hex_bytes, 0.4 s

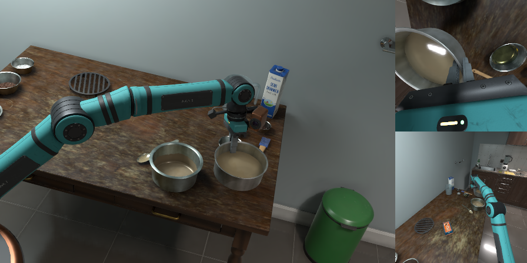R 259 1048 1241, 5 98 -19, -24 20 95, 10. Camera 1172, 8 62 78, 99 -13 0

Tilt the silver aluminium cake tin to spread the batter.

AAE9DC6C280E81182DFFA
